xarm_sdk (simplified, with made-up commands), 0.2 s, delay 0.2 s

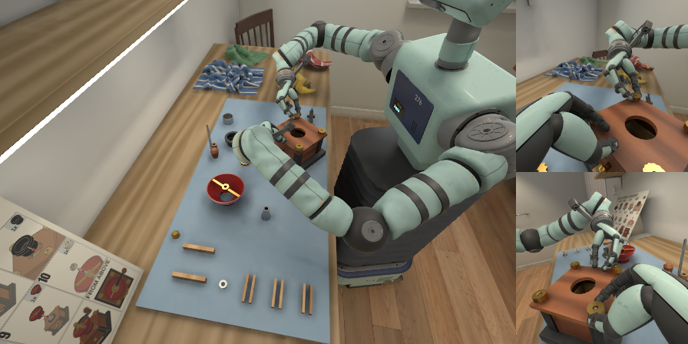R 414 -88 114, -49 63 -61, 79 61 0, 5, tips 10 27 103, 14 53 105, 5 37 53. L 475 12 111, -68 -27 -68, -34 94 -3, 4, tips 15 -30 103, 15 -55 105, 5 -37 59. Camera 598 555 594, -6 -65 -76, -100 9 0
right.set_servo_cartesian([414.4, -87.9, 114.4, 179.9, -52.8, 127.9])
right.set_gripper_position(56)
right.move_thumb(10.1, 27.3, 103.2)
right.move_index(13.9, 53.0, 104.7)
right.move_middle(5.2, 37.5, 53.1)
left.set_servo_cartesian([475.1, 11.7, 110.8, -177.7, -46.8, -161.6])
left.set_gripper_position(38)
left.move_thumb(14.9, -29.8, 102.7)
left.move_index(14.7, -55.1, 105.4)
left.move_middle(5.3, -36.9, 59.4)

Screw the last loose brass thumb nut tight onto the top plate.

right.set_servo_cartesian([415.8, -87.0, 113.9, 179.8, -52.8, 127.9])
right.set_gripper_position(82)
right.move_thumb(10.0, 25.0, 103.3)
right.move_index(13.7, 54.2, 104.8)
right.move_middle(5.2, 37.5, 53.0)
left.set_servo_cartesian([472.7, 14.4, 98.2, -179.8, -46.4, -160.3])
left.set_gripper_position(0)
left.move_thumb(13.5, -29.7, 102.8)
left.move_index(13.8, -46.4, 103.8)
left.move_middle(5.3, -36.9, 60.1)
